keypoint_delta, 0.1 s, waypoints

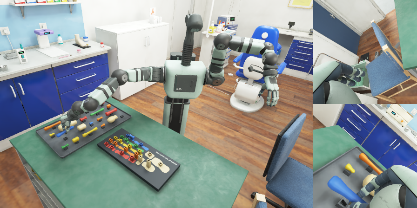R -468 723 819, -13 98 -17, -80 0 60, 2, tips 13 28 105, 13 48 105, 6 38 53, -9 36 47. L 576 478 836, 0 100 0, -1 0 100, 81, tips 13 10 103, 18 -89 104, 3 -89 105, -11 -90 102. Base. Camera 796, 3 54 84, 100 -5 0

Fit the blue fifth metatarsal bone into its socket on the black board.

R530483502505500501509500491t501511497i502490497m500499501r500500501 L501500501499500499499500499 B500500500
